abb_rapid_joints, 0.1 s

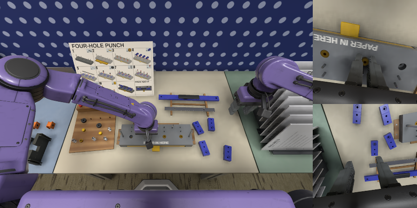R joints 128 79 50 124 -55 -100 73, 410 -324 218, 0 0 -100, -1 100 0, 46. L joints 99 17 52 111 -77 -62 109, 371 41 48, 0 0 -100, 0 100 0, 15. Torso joints 814. Base. Head 0 57. Camera 120 0 716, 54 0 -84, 0 -100 0
T_ROB_R: MoveAbsJ [127.7,79.0,49.6,123.9,-55.3,-100.3,72.8], vmax, fine, tool0;
T_ROB_R: g_MoveTo 46.1;
T_ROB_L: MoveAbsJ [99.3,17.4,51.5,111.2,-77.5,-62.4,109.0], vmax, fine, tool0;
T_ROB_L: g_MoveTo 14.5;
Set_torso [813.8];
Set_base [0.0,0.0,0.0];
Set_head [-0.1,57.2];

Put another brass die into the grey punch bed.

T_ROB_L: g_MoveTo 29.5;
Set_base [0.1,0.0,0.0];
